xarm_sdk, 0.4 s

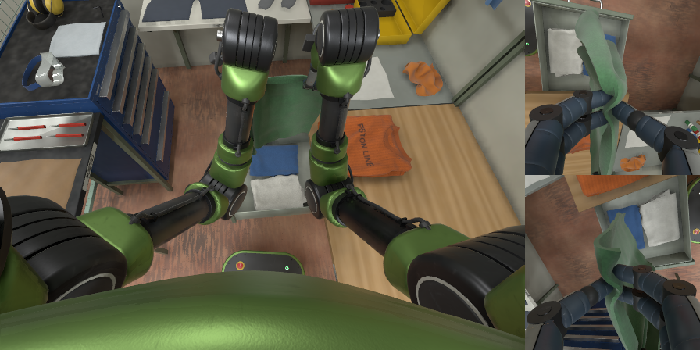R 557 -96 1252, 25 7 -97, -97 8 -24, 0, tips 0 -7 142, 12 9 144, -12 8 144. L 540 41 1252, 25 -4 -97, 95 18 24, 0, tips 0 8 143, 12 -9 145, -12 -9 145. Base. Head 3 66. Camera 94 3 1690, 40 2 -91, 5 -100 0
right.set_servo_cartesian([557.2, -96.5, 1251.7, -166.1, 5.0, -93.6])
right.set_gripper_position(0)
right.move_thumb(0.0, -7.1, 142.1)
right.move_index(11.5, 8.8, 144.4)
right.move_middle(-11.5, 7.6, 144.3)
left.set_servo_cartesian([540.3, 41.4, 1252.1, 166.0, 5.0, 99.5])
left.set_gripper_position(0)
left.move_thumb(0.0, 8.0, 142.5)
left.move_index(11.5, -8.7, 144.7)
left.move_middle(-11.5, -8.8, 144.7)
base.move(0.0, 0.0, 0.0)
head.move(2.9, 66.0)

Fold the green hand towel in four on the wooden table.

right.set_servo_cartesian([557.0, -96.4, 1252.2, -166.0, 5.0, -93.6])
right.set_gripper_position(2)
right.move_thumb(0.0, 3.8, 136.8)
right.move_index(11.5, 0.3, 140.6)
right.move_middle(-11.5, -1.1, 140.3)
left.set_servo_cartesian([539.6, 41.1, 1252.3, 166.0, 5.0, 99.5])
left.move_thumb(0.0, -4.1, 136.6)
left.move_index(11.5, 0.9, 140.6)
left.move_middle(-11.5, 1.0, 140.5)
base.move(0.0, 0.1, 0.0)
